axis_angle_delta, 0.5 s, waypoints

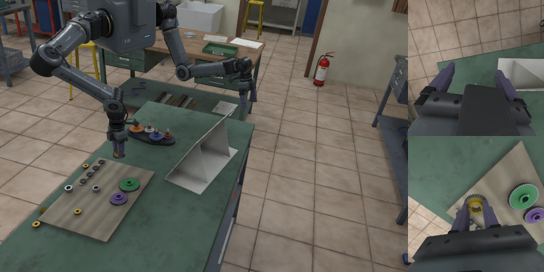R 321 -349 101, 0 0 -100, 98 -20 0, 31. L 609 310 226, 34 0 -94, 0 -100 0, 94. Base. Camera 1355 -1163 1031, -48 69 -54, 79 61 8

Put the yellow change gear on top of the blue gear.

right position: -0.8 6.1 2.3; rotation: -0.01 0.00 -1.00 40.8; gripper: 0.0
left position: 0.0 0.0 0.0
base: 0.0 0.0 0.0
